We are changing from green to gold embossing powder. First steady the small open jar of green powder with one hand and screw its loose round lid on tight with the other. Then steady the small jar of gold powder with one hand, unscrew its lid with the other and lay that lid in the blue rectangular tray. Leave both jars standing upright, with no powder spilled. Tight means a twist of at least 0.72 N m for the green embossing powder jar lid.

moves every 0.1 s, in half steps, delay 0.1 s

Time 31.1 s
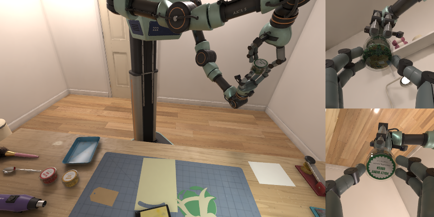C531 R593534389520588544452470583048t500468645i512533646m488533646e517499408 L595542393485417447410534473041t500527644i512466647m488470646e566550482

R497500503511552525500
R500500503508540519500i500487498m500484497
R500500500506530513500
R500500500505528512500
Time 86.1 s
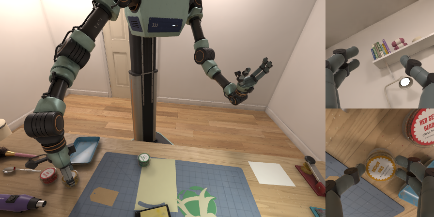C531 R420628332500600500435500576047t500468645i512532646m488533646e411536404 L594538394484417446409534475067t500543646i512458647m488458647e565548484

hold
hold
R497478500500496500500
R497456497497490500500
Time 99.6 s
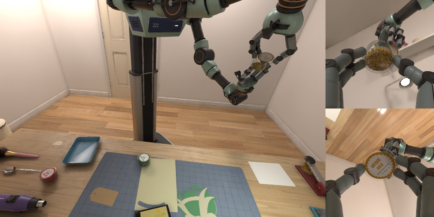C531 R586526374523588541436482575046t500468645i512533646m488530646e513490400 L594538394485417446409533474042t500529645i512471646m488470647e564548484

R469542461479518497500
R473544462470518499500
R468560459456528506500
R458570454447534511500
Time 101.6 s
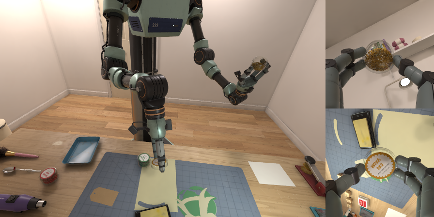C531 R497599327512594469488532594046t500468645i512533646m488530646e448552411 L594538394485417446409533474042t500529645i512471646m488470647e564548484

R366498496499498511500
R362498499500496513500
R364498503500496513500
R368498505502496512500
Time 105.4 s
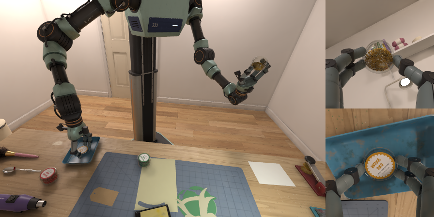C531 R415632368500600500506500600046t500468645i512533646m488530646e386524423 L594538394485417446409533474042t500529645i512471646m488470647e564548484

Rt500501500i500499500m500499500
Rt500499500i500501500m500501500
Rt500498500i500503500m500503500
Rt500497500i500504500m500504500
Rm500504500
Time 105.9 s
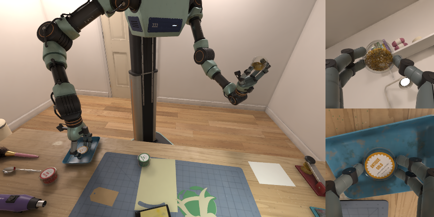C531 R415632368500600500506500600051t500465645i512535646m488532646e386524423 L594538394485417446409533474042t500529645i512471646m488470647e564548484

Ri500504500m500504500
Rt500498500
R498488501500496500500t500497500i500504501m500506501
R493470498499488498500t500496500i500504501m500506501
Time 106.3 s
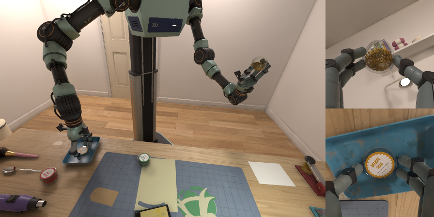C531 R415632368500600500506500600057t500463645i512538646m488535646e386524423 L594538394485417446409533474042t500529645i512471646m488470647e564548484

R507450489494478500500t500498500i500500501m500503500
R537438476487464500500i500498500m500500499
R566436467480456504500t500498500i500501500m500502500
R591442462471452509500
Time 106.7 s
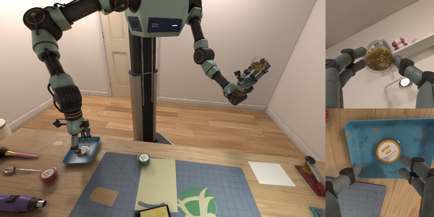C531 R420621363500600493484507599062t500460645i512539647m488539646e383512416 L593538394485417446409533474042t500529645i512471646m488470647e564548484

R605450460470464508500t500498500
R615454462476488502500
R616464470485510495500
R621476473492522488500
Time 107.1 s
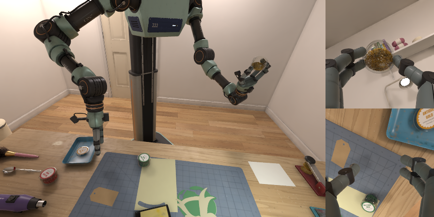C531 R443611354499597474467524591066t500458645i512541647m488541647e387522418 L594538394485417446409533474042t500529645i512471646m488470647e564548484

R625484475497526484500
R624492479500524482500
R625496483501520483500
R624498489501518486500
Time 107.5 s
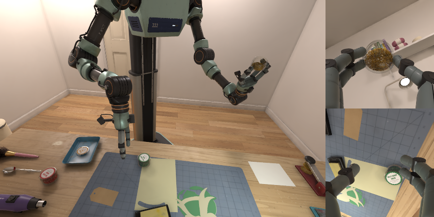C531 R470609348506596473487528595066t500458645i512541647m488541647e410546423 L594538394485417446409533474042t500529645i512471646m488470647e564548484

R624494491501514486500
R623490493500512487500
R622482496501508489500
R621468500501504489500
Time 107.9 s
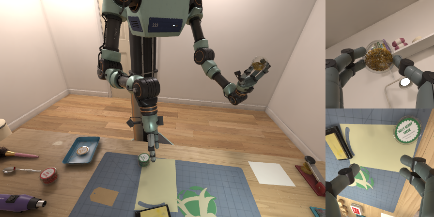C531 R498607346513595473500527596066t500458645i512541647m488541647e438557424 L594538394485417446409533474042t500529645i512471646m488470647e564548484

R616450504501502489500
R609438507501502492500
R606428510501500492500
R600424512502500493500
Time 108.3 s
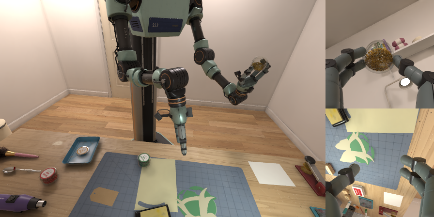C531 R524596347519595474504526597066t500458645i512541647m488541647e462557423 L594538394485417446409533474042t500529645i512471646m488470647e564548484

R595422516502498496500
R595416519504496499500
R592412522510494502500
R586410524512494508500
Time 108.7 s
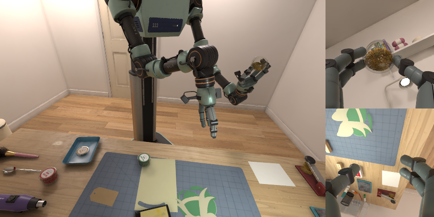C531 R545579350522595477502523597066t500458645i512541647m488541647e482550422 L594538394485417446409533474042t500529645i512471646m488470647e564548484

R584406528515490511500
R580406532516486513500
R571406534520482504500
R565404536526478491500
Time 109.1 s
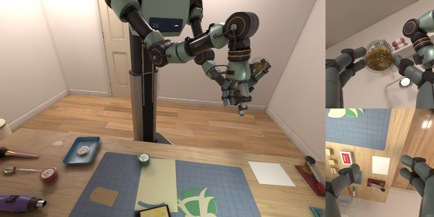C531 R564559356515598490492511599066t500458645i512541647m488541647e501533416 L594538394485417446409533474042t500529645i512471646m488470647e564548484

R553416534535476476500
R537434529541476465500
R532440528547478460500
R533438532552480459500
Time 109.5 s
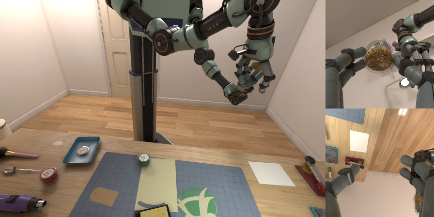C531 R576542364532592520474488596066t500458645i512541647m488541647e505520406 L594538395485417446409533474042t500529645i512471646m488470647e564548484

R539432546544486465500
R546430563528492474500
R548446578515500484500
R545476580514506498500
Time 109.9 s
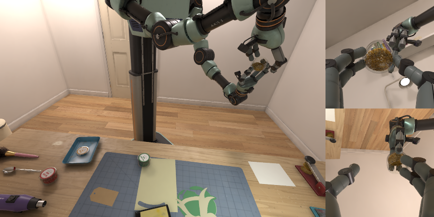C531 R586528375548575546461470587066t500458645i512541647m488541647e505513400 L594538394485417446409533474042t500529645i512471646m488470647e564548484

R536508570515506505500
R520532546510506505500
R509538529505504503500 L497498500
R501528517503502500500
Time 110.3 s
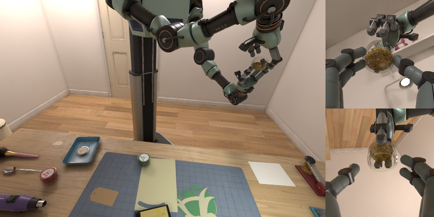C531 R593531389548572550466462586066t500458645i512541647m488541647e509517408 L594538395485417446409533474042t500529645i512471646m488470647e564548484

R499514511t500509500i500492500m500492500
Rt500512500i500488500m500488500
R498498504t500512500i500488500m500488500
Rt500501500i500499500m500499500
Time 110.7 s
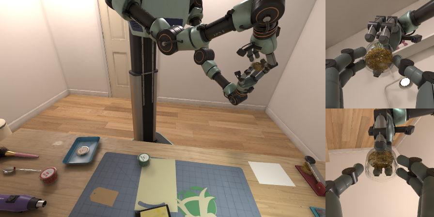C531 R593534391548571551467461586050t500467645i512534647m488533647e509519411 L594538394485417446409533474042t500529645i512471646m488470647e564548484

Rt500505499i500495499m500497499
Rt500517494i500486496m500488496
Rt500528489i500476493m500478493
Rt500527489i500475492m500479493
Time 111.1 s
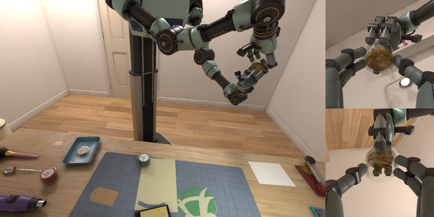C531 R593534391548571551467461586042t500472644i512532647m488530646e509519411 L594538394485417446409533474042t500529645i512471646m488470647e564548484

Rt500529489i500472492m500476493
hold
hold
hold
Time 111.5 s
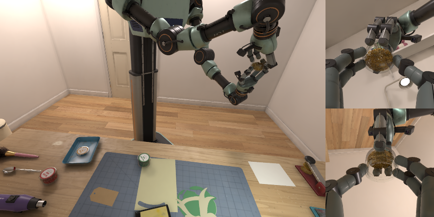C531 R593534391548571551467461586041t500473644i512532646m488529646e509519411 L594538394485417446409533474042t500529645i512471646m488470647e564548484

Lt500471489i500522493m500523493
Lt500484495i500512497m500512497
Lt500501500i500499500m500500499
Lt500506500i500494500m500495500
Lt500507500i500494500m500495500
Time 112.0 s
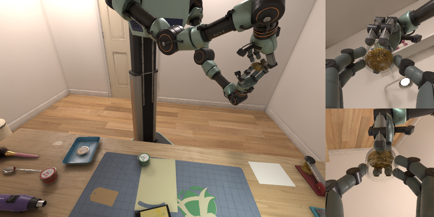C531 R593534391548571551467461586041t500473644i512532646m488529646e509519411 L594538394485417446409533474044t500531645i512470646m488469647e564548484

Li500495500m500495500
Li500498500m500498500
Lt500500501
R496490498 Lt500506500i500493500m500494500
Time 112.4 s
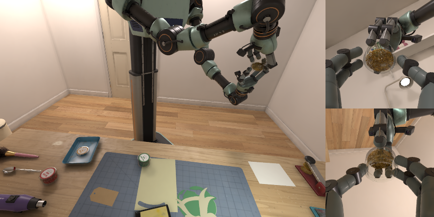C531 R593534390548571551467461586041t500473644i512532646m488528646e509519411 L594538395485417446409533474055t500537645i512465646m488464646e564548484

R494476490 Lt500506500
R486466475497500500500 Lt500505500
R474464457497502500500
R462482437497508503500
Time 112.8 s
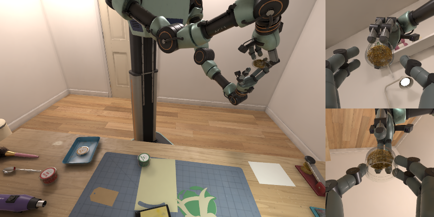C531 R592530387548572550467462586041t500473644i512532646m488528646e509517408 L594538395485417446409533474066t500542645i512459646m488459646e564548484

R449516422498516504500
R441550419501522504500
R441574427504522502500
R440588436506524500500
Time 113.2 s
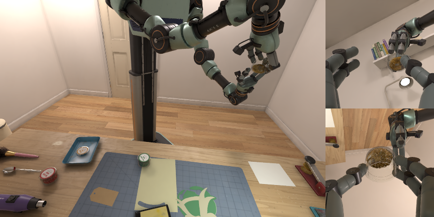C531 R583533371551573544477462590040t500473644i512532646m488528646e502518400 L594538394485417446409533474067t500543645i512458646m488459646e564548484

R438594443504524502500
R436594449504524502500
R433592455504522502500
R427590460503522503500
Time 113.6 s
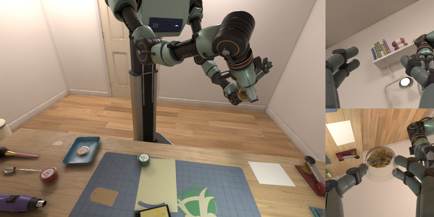C531 R569554358558572537494458591040t500473644i512532646m488528646e488529397 L594538394485417446409533474067t500543645i512458646m488459646e564548484

R424586463503522503500
R418586465501522504500
R412586467500522506500
R410580472500520506500
